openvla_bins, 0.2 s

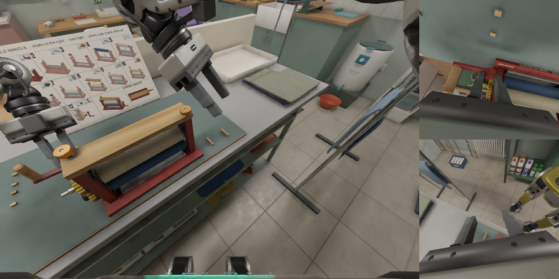R 20 -83 322, 62 64 46, -30 73 -61, 56. L -358 50 380, 37 90 25, 79 -44 42, 23. Base. Head 0 50. Camera 1312, 0 -64 -77

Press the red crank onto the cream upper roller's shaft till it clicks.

128 128 128 128 128 128 130 123 134 119 111 85 103 0 128 128 128 128 128
